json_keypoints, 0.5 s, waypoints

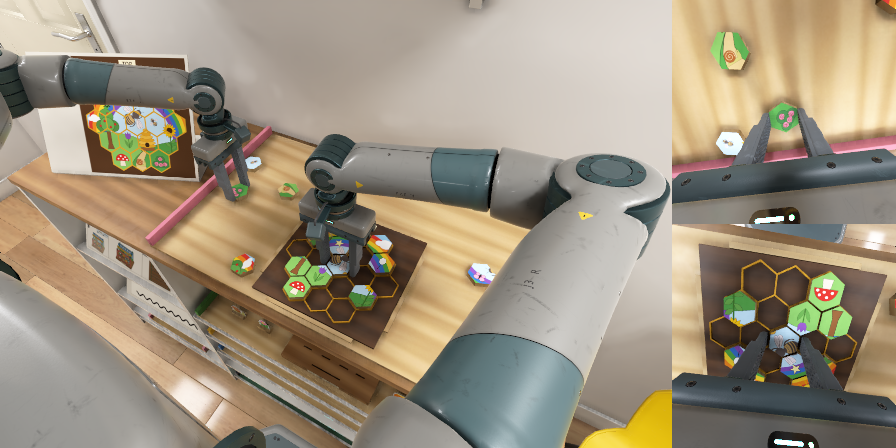R 500 -2 34, 0 0 -100, 0 100 0, 56. L 580 326 29, 0 0 -100, -100 1 0, 45. Base. Camera 120 -238 674, 55 35 -76, 49 -87 -4
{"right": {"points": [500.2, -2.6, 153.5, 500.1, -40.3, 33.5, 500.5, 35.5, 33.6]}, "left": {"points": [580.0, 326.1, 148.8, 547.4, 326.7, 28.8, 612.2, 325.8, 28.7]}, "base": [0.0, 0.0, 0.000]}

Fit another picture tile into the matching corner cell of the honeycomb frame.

{"right": {"points": [515.7, -43.5, 180.1, 510.4, -81.1, 60.1, 521.1, -6.0, 60.1]}, "left": {"points": [561.0, 282.5, 180.1, 533.0, 282.7, 60.2, 587.9, 282.3, 60.0]}, "base": [0.1, 0.0, 0.000]}
